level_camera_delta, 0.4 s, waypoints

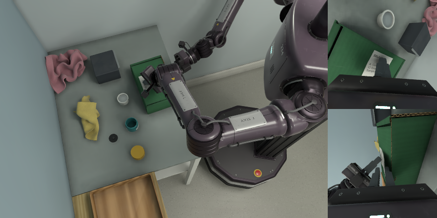R -9 1061 651, -85 19 -50, 18 98 7, 13. L -91 1063 610, -41 84 36, -63 -55 55, 0. Base. Camera 1953, -1 91 41, 100 1 0

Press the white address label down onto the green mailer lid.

R531497524500500499501 L500503501500500499501 B500500500
